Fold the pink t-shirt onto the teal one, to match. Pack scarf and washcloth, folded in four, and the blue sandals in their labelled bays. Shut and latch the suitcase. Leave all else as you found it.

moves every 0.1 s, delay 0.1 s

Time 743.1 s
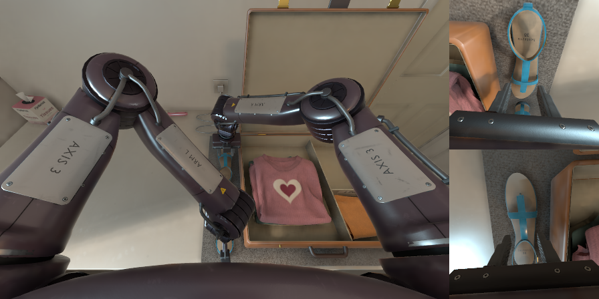C551 R499651365499599510600501504045e546545310 L497651297502594534400500506044e456535309 E500552

R500511499e498516500 L500511499e496513500
Re499510500
hold
hold
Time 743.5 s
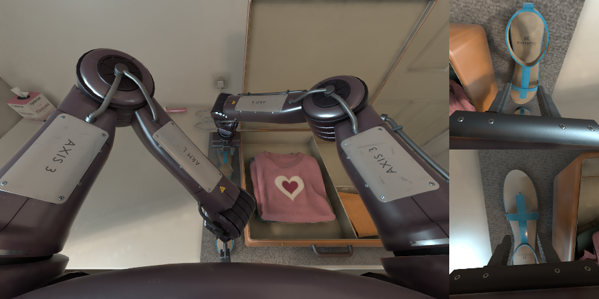C551 R499648365499599510600501504045e546544310 L497649297502594534400500506044e455533309 E500552

hold
hold
L500501499
R500502499 L499502499499500500500
R500504499 L499504499498500500500
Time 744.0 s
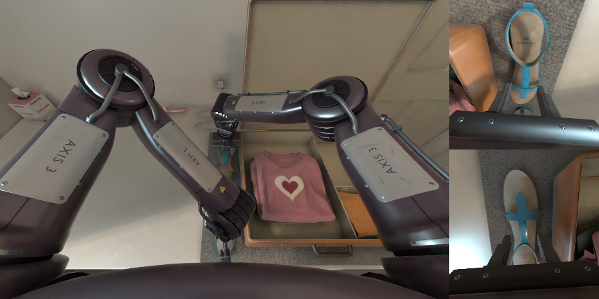C551 R499649366499599510600501504045e546544310 L497649297502594534400500506044e455533309 E500552

R500505499500499499497 L499505500497500500497
R500505500 L500505500497500500497
R499505500 L499505499498500500500
R500505499 L499505499498500500500
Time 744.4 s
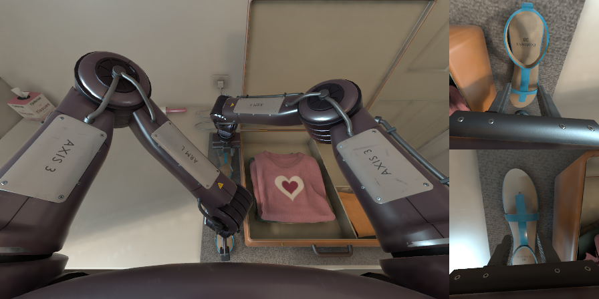C551 R499651366500599510600500505042e544546310 L497651297501595530400500506044e453535309 E500552

R500505499 L500505500497500499500
R500505499 L500505500497500500500
R500505499 L499505499
R501505499e498510499 L500505498499500500500
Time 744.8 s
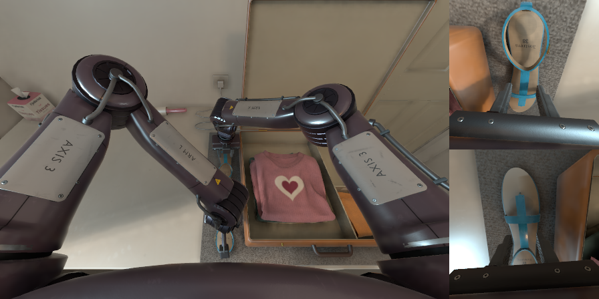C551 R499654366500599510600500505042e544548310 L497654298501597526400500506041e451536310 E500552

R501505499e498511499 L500505498499500500500
R501505498e497510500 L500505499499500500500
R500505498 L500505499499500500500
R500504499 L500505499
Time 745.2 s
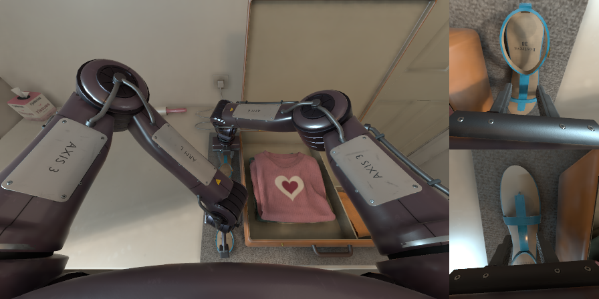C551 R499657366500599510600500505042e544552310 L497656298501597525400500506041e451538310 E500552

R500505498 L500505499
R501505498 L500505499
R501505499 L500505499
R500504499 L500505499
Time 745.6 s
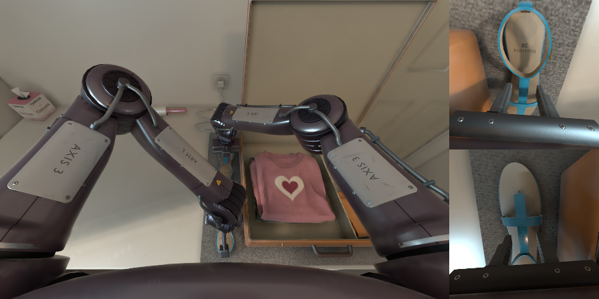C551 R499659366500599510600500505042e543553310 L497659297501597524400500506041e452540310 E500552

R500503498 L500504499
R500502498 L500502498
hold
hold
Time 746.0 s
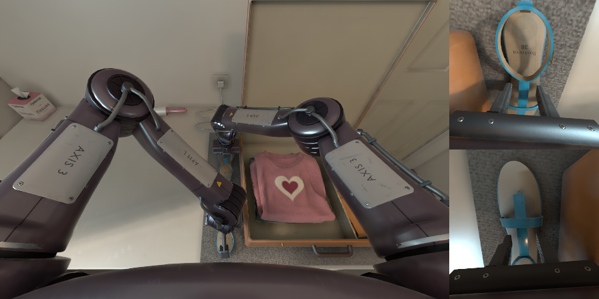C551 R499661366500599510600500505042e542554309 L497661297501597524400500506041e452541310 E500552

hold
R500499499500500500495 L500500499500500500495
hold
hold
R501499498501500500495 L500499500
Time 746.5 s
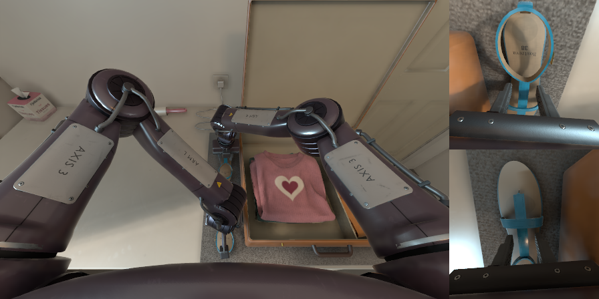C551 R499661366500599510600500505032e542554309 L497661297501597524400500506036e452541310 E500552

L500499499500500500495
R500499499500500500495
R500499499 L500499499500500500495
R500499498500500500495
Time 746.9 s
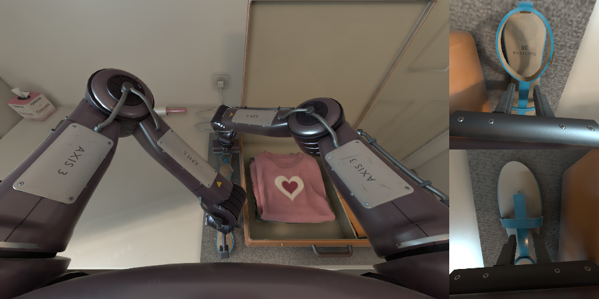C551 R499661366500599510600500505022e542554309 L497660297501597524400500506026e452541310 E500552

L500500499500500500495
R501499499500500500495
L500499499500500500495
R501499498500500499495
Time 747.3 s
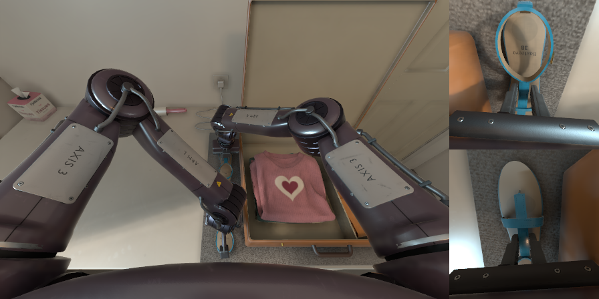C551 R499661366500599510600500505017e543554310 L497661297501597524400500506017e452541310 E500552

L500500499500500500495
R500500498500500500495 L500500499
L500500499500500500495
R500499499
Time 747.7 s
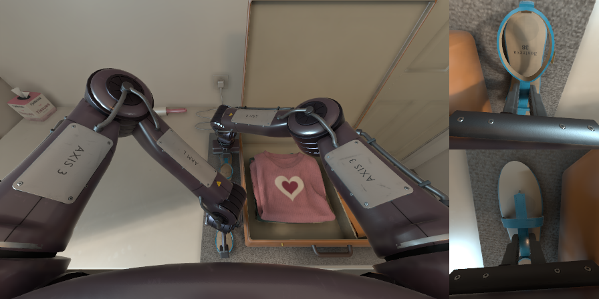C551 R499661366500599510600500505016e542554310 L497660297501597524400500506016e452541311 E500552

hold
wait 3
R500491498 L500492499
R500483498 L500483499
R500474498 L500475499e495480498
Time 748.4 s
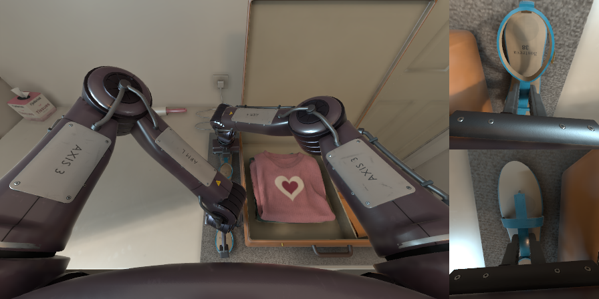C551 R499657366500599510600499505016e543552310 L497657297502597524400500506016e451538310 E500552

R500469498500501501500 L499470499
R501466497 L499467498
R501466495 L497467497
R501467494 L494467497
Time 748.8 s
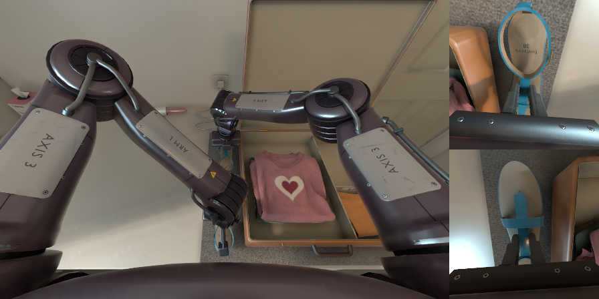C551 R499643365499599511600500504016e548543310 L496643297502597524400500506012e446528309 E500552

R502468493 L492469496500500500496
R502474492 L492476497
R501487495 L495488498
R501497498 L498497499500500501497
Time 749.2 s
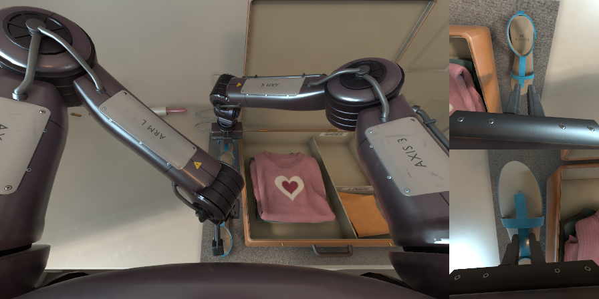C551 R499633363499599511600500504016e552536310 L493633296502597524400500506007e441521307 E500552

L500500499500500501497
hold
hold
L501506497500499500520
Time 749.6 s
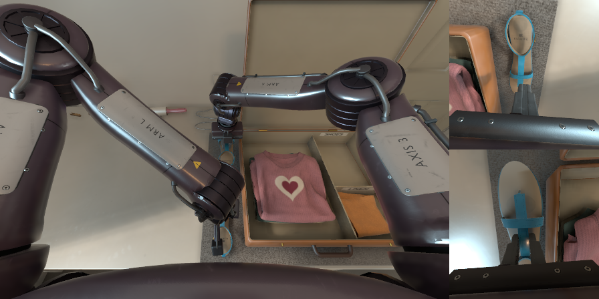C551 R499633363499599510600500504016e552536310 L493633296501597524400500506000e441521307 E500552

L502514496500498500540
L502520495501498500540
L503524495501498500540
L502526495500498500540
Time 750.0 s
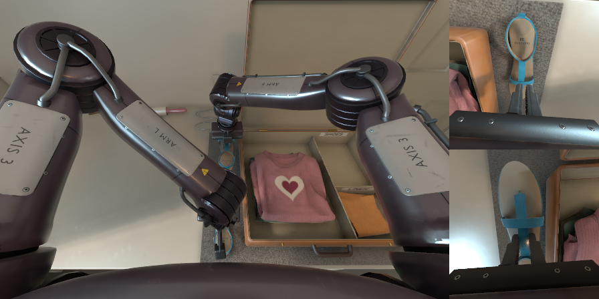C551 R500633363499599510600500504016e552536310 L494642295500597524400499503019e446528309 E500552

L502526495500498499540
L502526496500499499540
L501526497500499500528
L500524498e509516501
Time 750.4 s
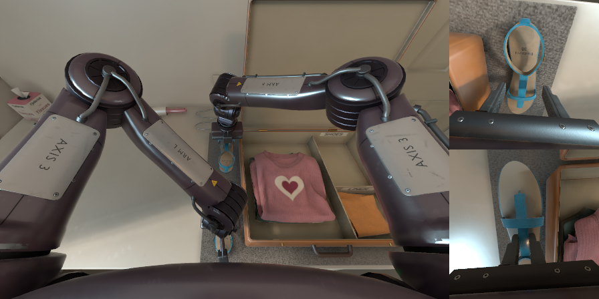C551 R499633363499599510600500504016e552536310 L494654293500597524400500500076e451537310 E500552

L500521498
L501516499
L500512499
L499506499
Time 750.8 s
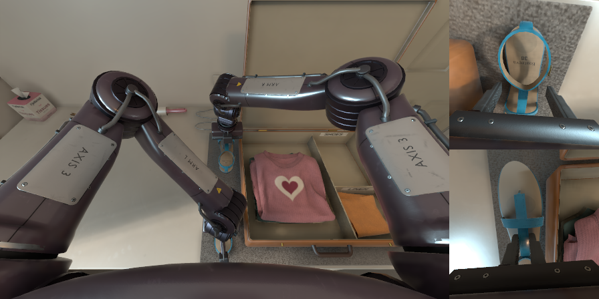C551 R499634363499599510600500504016e552536310 L494662293500597524400500500076e453543310 E500552

L500502499
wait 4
L500499499
L501499499
hold
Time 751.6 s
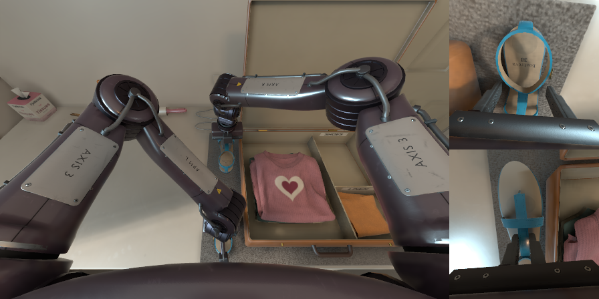C551 R499634363499599510600500504016e552536310 L495662293500597524400500500076e453543310 E500552

hold
hold
L500501499
L499503499e495507502
L499504499e491511502
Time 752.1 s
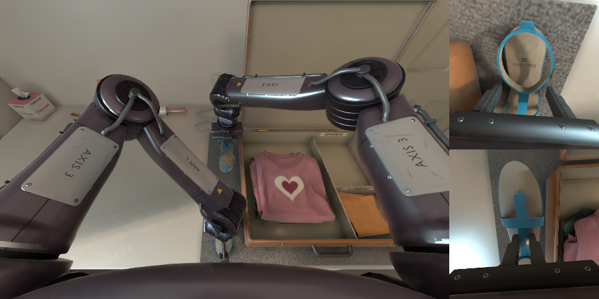C551 R499634363499599510600500504016e552536310 L495663293500597524400500500076e453544310 E500552

L499505499e492511502
L499505499e494509501
L500505499
L500505499
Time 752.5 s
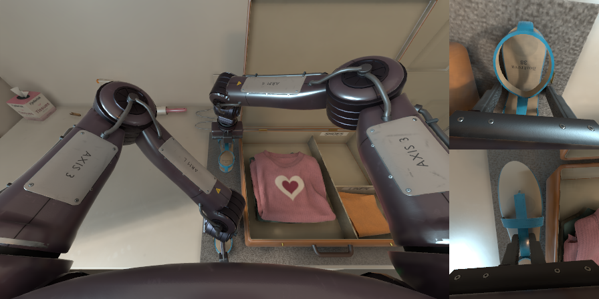C551 R500633363499599510600500504016e552536310 L495664293500597524400500500076e451547311 E500552

R500499499 L500499499
hold
L500500499
hold
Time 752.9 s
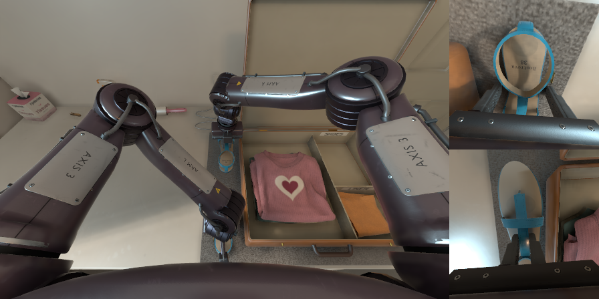C551 R499633363499599510600500504016e552536310 L495664293500597524400500500076e451547311 E500552

hold
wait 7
L500502498
L500504498
L500504499500501500500
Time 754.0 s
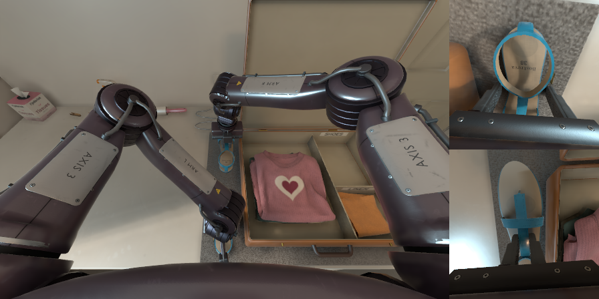C551 R499633363499599510600500504016e552536310 L495664293500597524400500500076e451548311 E500552

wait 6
L500504499500500500493
hold
hold
hold
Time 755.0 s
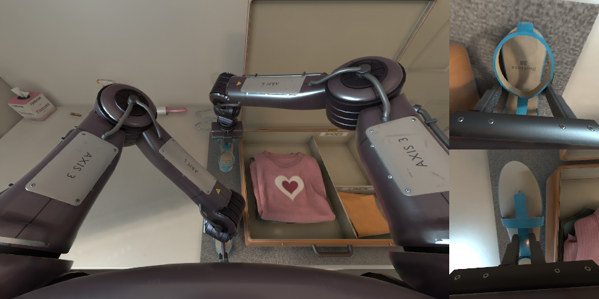C551 R499633363499599510600500504016e552536310 L495664293500597524400500500073e451548311 E500552

L499504500500500500493
hold
L499503500500500500493
hold
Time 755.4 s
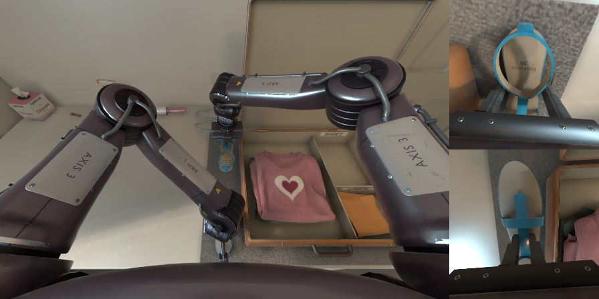C551 R499633363499599510600500504016e552536310 L495664293500597524400500500059e451548311 E500552

L499504500500500500493
hold
L499504500500500500493
hold
hold
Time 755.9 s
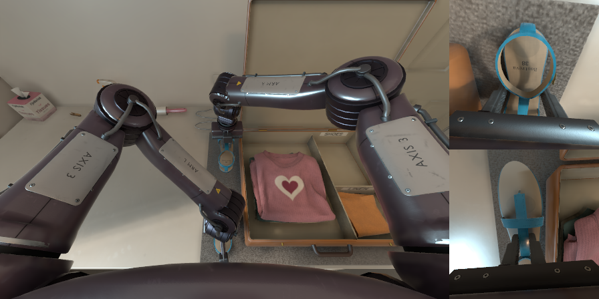C551 R499633363499599510600500504016e552536310 L495664293500597524400500500058e451548311 E500552

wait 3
L499500500
L499496500
L499491500
R500498498 L499486500
L499485499
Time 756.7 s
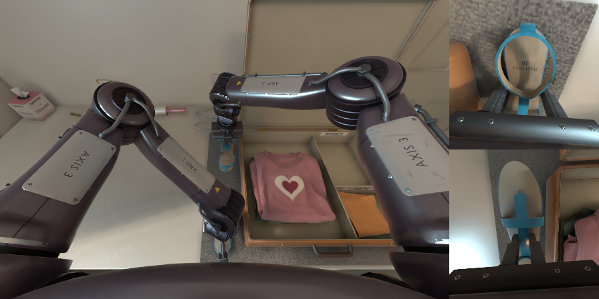C551 R499633363499599510600500504016e552536310 L494662293500597524400500500058e449545311 E500552

L500485499
L500485499
L499485499
L499487498
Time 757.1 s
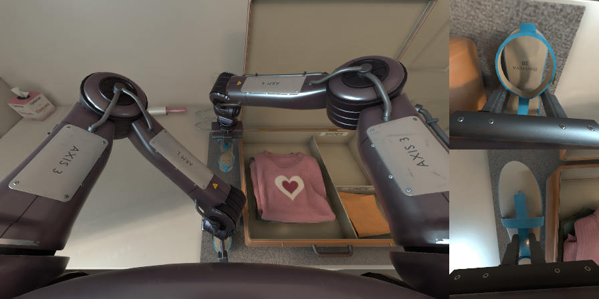C551 R499633363499599510600500504016e552536310 L494655293500597524400500501058e448541311 E500552

L499488499
L499490499
L500493499
L500496499
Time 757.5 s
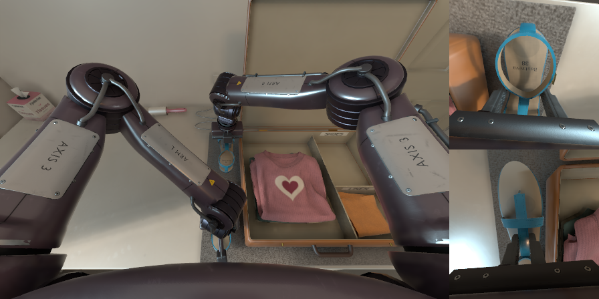C551 R499633363499599510600500504016e552536310 L494651293500597524400500501058e446538311 E500552

hold
hold
R501496497 L499491498
R502492494 L497482498
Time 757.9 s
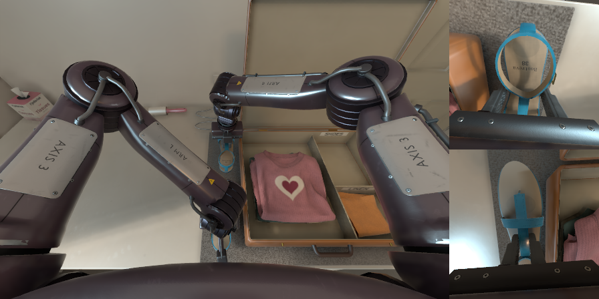C551 R499633363499599510600500504016e553536310 L493650293500597524400500500058e446537311 E500552

R503489492 L495476499e491481497
R504488490 L494474500
R506490489 L493476501
R509492489 L491479502
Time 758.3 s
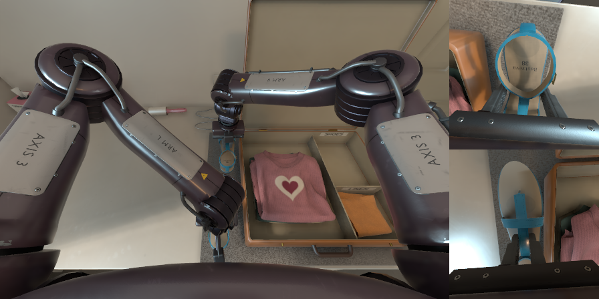C551 R501629360499599511600500504016e557533309 L491640293500597524400500500058e441529309 E500552

R515493489 L488481505
R522494490500501500500 L485483508
R528495491 L484486511
R530496493500501500500 L484489512
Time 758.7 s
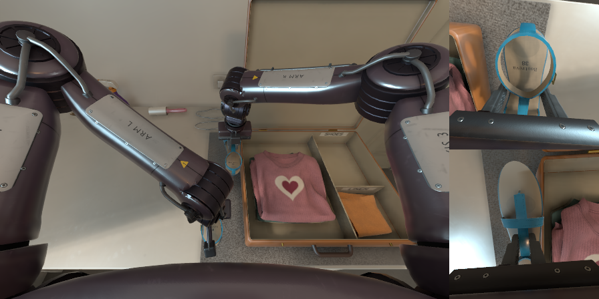C551 R509626356499599511600500503016e568530307 L486632297500597524400500500058e430523307 E500552

R530498494 L487493512
R528499495 L491496511
R527499496500501500500 L492497510501500501500
R527499497 L493498510
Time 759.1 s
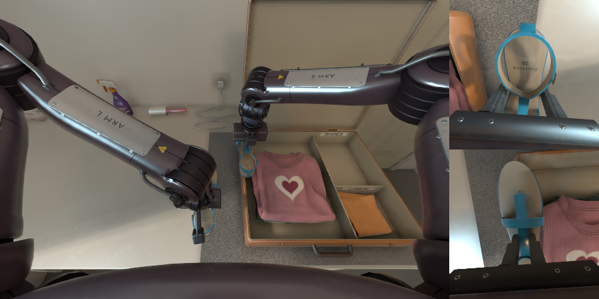C551 R521626354499599511600501502016e579529304 L480630302500597524400500501058e422521305 E500552

R527499497 L494498509
R527499498500501499500 L494498508
R528499499e514496492 L494498508
R527499500500501500500 L494498508e491498496
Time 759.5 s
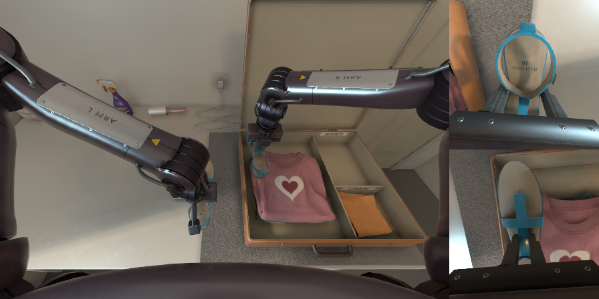C551 R533626353500599511600500501016e587528300 L477629307499597524400499501058e418521303 E500552

R525498500 L495499507e492498497
R522499500 L496499505e494499498
R518499501 L498499503
R513499501 L498499501
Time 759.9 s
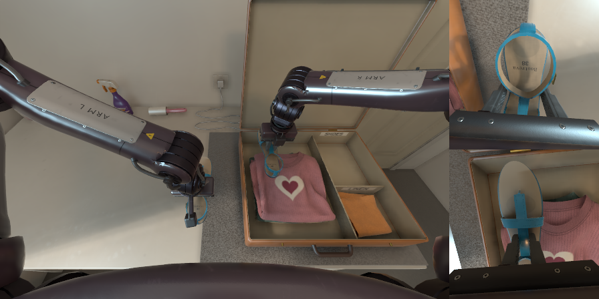C551 R544626354500599511600500500016e593528296 L475629310499597524400499501058e415520302 E500552

R507499500
L499499499
hold
hold
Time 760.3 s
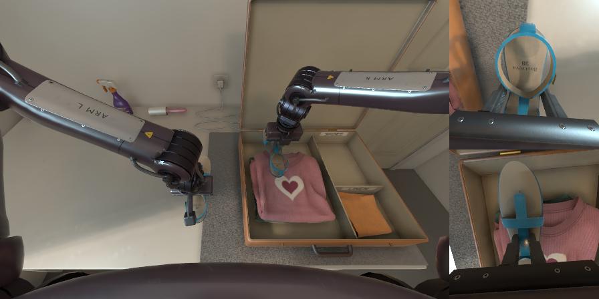C551 R547626354500599511600500500016e594528296 L475629310499597524400499501058e415520302 E500552

hold
B500495500
B500487500
B499478500
L504499499500500500500 B499470500
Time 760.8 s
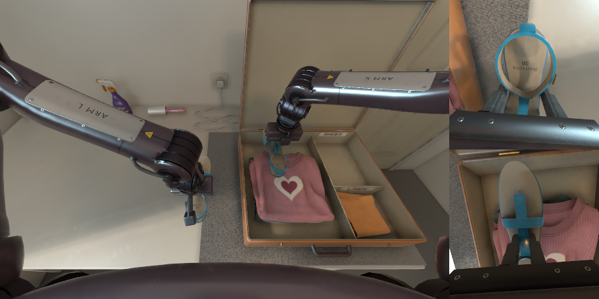C551 R547626354500599511600500500016e597528296 L476629310500597524400500501058e418520302 E500552

B499462500
B498455500
B498450500
B498445501
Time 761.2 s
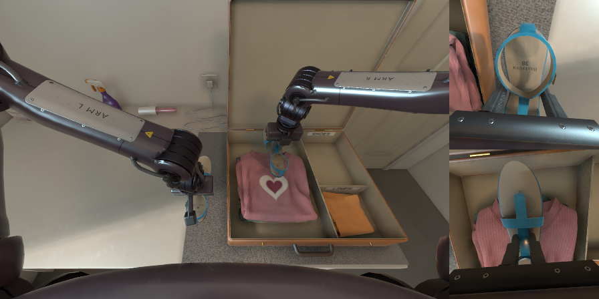C551 R547626354500599511600500500016e594528296 L476629310500597524400500501058e415521302 E500552

B498442501
B498440500
B498439500
B498439500
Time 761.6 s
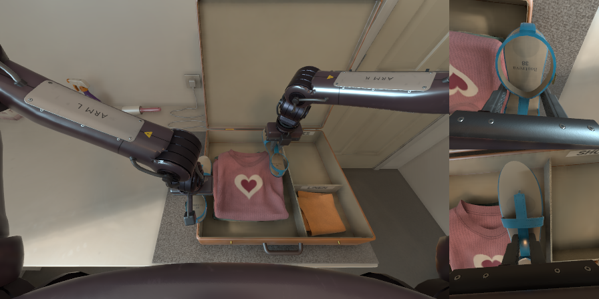C551 R547626354500599511600500500016e597528296 L475629310500597524400500501058e418521302 E500552

B498441500
B498444500
B498448500
B498454500
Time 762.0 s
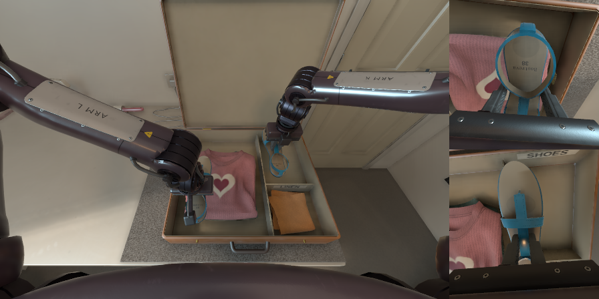C551 R547626354500599511600500500016e596528296 L475629310500597524400499501058e417521302 E500552

B499461501
B499468501
L497499499 B499476500
B500485500
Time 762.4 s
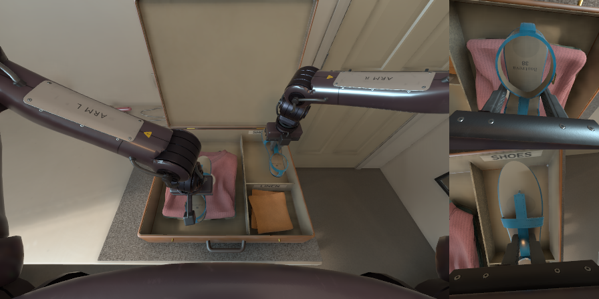C551 R546626354500599511600500500016e593528296 L475629310500597524400499501058e414521302 E500552

B500494500
hold
hold
hold
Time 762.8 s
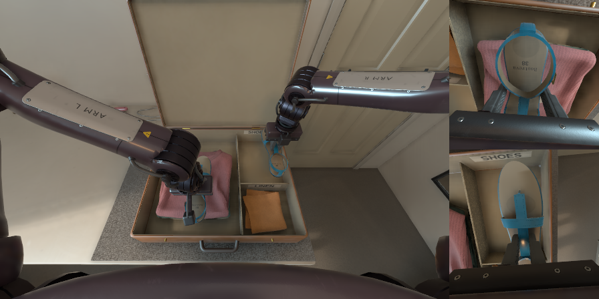C551 R546626354500599511600500500016e593528296 L475629310500597524400500501058e415521302 E500552

R501499499500501500500
hold
hold
hold
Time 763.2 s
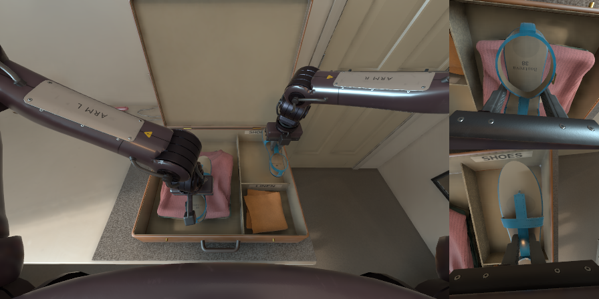C551 R547626354500599511600500499016e593528296 L475629310500597524400500501058e415521302 E500552

hold
R501502503
R504506507
R505510510
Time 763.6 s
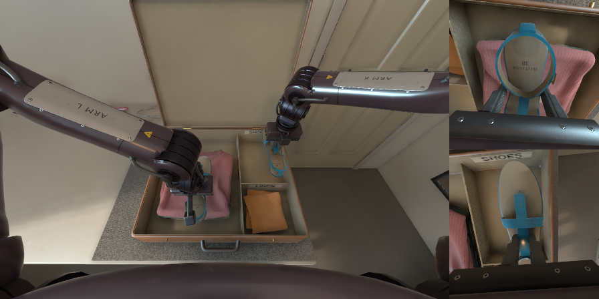C551 R547627356500599511600500499016e593529297 L475629310500597524400500501058e415521302 E500552

R505513510
R503515508
R502516505
R501518502
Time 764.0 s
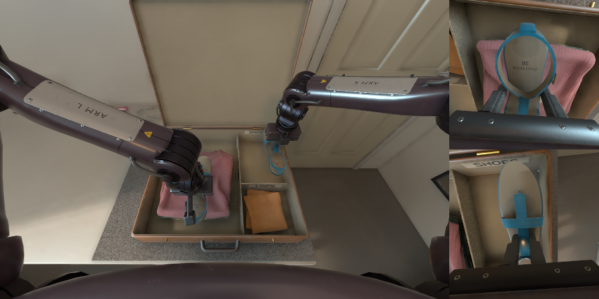C551 R549633360500599510600500499016e590533299 L475629310500597524400500501058e415521302 E500552

R500519500
R500519499
R500518499
R500518499
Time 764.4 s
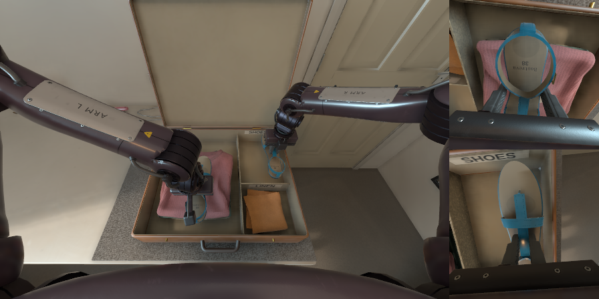C551 R549642361500599511600500499016e589538301 L475629310500597524400500501058e415521302 E500552

R500518498
R500517498
R500515499
R499512499
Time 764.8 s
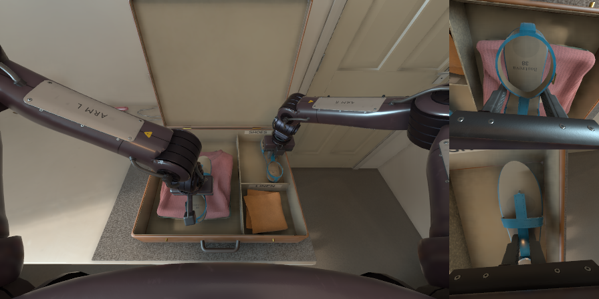C551 R550651360500599510600500499016e588543302 L475629310500597524400500501058e415521302 E500552

R499508499
R499504498
hold
R500498499
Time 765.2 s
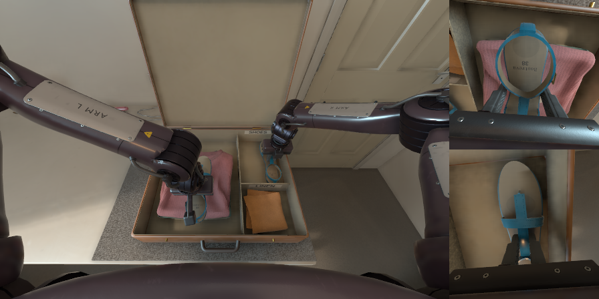C551 R549654360500599511600500499016e587544302 L475629310500597524400500501058e415521302 E500552

hold
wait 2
R499499499
R500501499
R500502499
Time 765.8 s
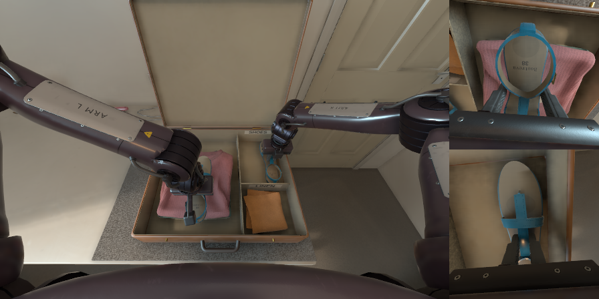C551 R550654361500599511600500499016e587544302 L475629310500597524400500501058e415521302 E500552

R500502499
R499502498
R499502498
R500502498
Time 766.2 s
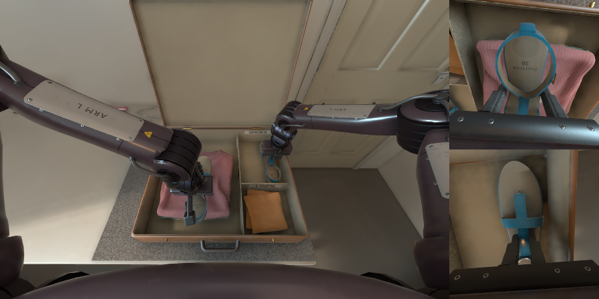C551 R549656361500599511600500499016e587545302 L475629310500597524400500501058e415521302 E500552

R500502499
R500502499
R500502499
R500502499
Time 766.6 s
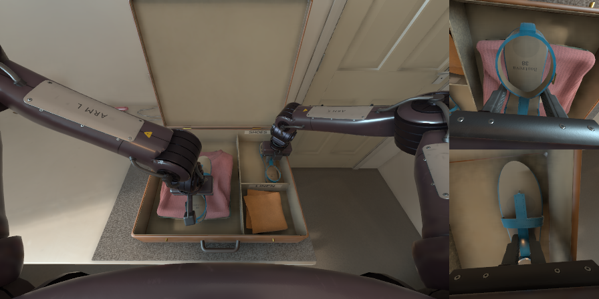C551 R550657361500599511600500499016e586546303 L475629310500597524400500501058e415521302 E500552

R500501499
R500501499
R499502499
R499502498
